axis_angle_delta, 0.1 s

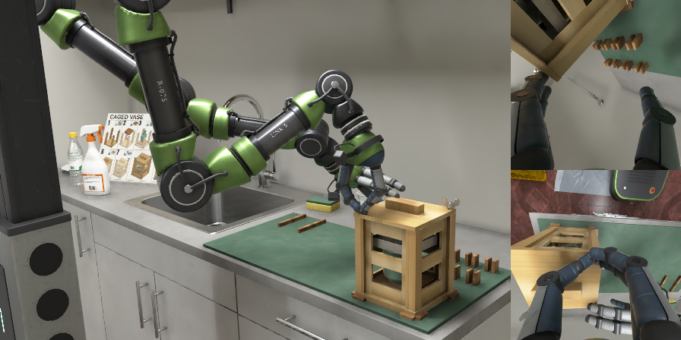R 407 -446 214, 0 7 -100, -15 99 7, 1, tips 0 -11 144, 12 0 141, -12 14 146. L 585 -401 173, 29 -82 -50, 61 56 -56, 126, tips 0 75 145, 12 -74 147, -12 -74 147. Base. Camera -474 -1132 559, 64 73 -23, 74 -67 -5

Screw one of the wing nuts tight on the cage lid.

right position: -0.1 0.3 0.1; rotation: -0.02 0.02 -1.00 17.0; gripper: 0.0; thumb: 0.0 2.2 -1.2; index: 0.0 -0.6 -0.3; middle: 0.0 -2.4 -1.1
left position: 0.0 0.1 -0.1; rotation: 0.76 -0.61 0.20 0.4; index: 0.0 0.4 0.2; middle: 0.0 0.0 0.0
base: 0.0 0.0 0.0
